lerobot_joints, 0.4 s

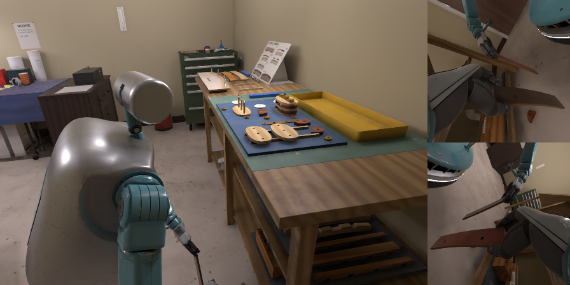R joints 8 24 -23 88 84 -35 -123, 395 -129 315, 42 19 -89, 2 98 22, 39, tips 15 21 124, 20 79 125, 4 70 125. L joints 6 23 -22 88 86 -34 -124, 396 130 315, 43 -18 -88, -7 97 -23, 37, tips 14 -19 124, 20 -78 125, 4 -65 123. Torso joints 14. Base. Camera 139 -732 1266, 37 83 -41, 90 -43 -5
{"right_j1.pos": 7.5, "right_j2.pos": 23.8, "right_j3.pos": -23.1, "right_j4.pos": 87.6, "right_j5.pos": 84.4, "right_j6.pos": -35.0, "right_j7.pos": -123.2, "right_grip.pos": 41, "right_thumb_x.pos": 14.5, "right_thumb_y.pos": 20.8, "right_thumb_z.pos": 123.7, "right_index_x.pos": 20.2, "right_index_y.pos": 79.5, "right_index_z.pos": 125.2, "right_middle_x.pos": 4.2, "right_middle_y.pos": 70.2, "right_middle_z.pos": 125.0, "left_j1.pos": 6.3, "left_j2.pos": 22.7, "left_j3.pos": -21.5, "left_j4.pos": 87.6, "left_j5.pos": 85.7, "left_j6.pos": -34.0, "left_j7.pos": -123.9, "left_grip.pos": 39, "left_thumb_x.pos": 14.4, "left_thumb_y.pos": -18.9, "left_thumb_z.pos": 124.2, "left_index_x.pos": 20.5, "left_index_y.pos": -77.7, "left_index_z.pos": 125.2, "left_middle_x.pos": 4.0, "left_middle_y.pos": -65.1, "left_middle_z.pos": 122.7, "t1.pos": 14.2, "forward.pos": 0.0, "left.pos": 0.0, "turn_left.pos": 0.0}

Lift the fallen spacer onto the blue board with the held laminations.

{"right_j1.pos": 7.4, "right_j2.pos": 23.9, "right_j3.pos": -23.1, "right_j4.pos": 87.7, "right_j5.pos": 84.4, "right_j6.pos": -35.0, "right_j7.pos": -123.2, "right_grip.pos": 25, "right_thumb_x.pos": 19.5, "right_thumb_y.pos": 51.4, "right_thumb_z.pos": 113.9, "right_index_x.pos": 19.7, "right_index_y.pos": 50.4, "right_index_z.pos": 117.2, "right_middle_x.pos": 4.6, "right_middle_y.pos": 69.3, "right_middle_z.pos": 124.7, "left_j1.pos": 6.2, "left_j2.pos": 22.7, "left_j3.pos": -21.5, "left_j4.pos": 87.7, "left_j5.pos": 85.7, "left_j6.pos": -34.0, "left_j7.pos": -123.9, "left_grip.pos": 23, "left_thumb_x.pos": 19.4, "left_thumb_y.pos": -47.0, "left_thumb_z.pos": 117.2, "left_index_x.pos": 19.7, "left_index_y.pos": -51.6, "left_index_z.pos": 118.3, "left_middle_x.pos": 4.0, "left_middle_y.pos": -64.6, "left_middle_z.pos": 122.8, "t1.pos": 14.1, "forward.pos": 90.5, "left.pos": -24.0, "turn_left.pos": 7.1}
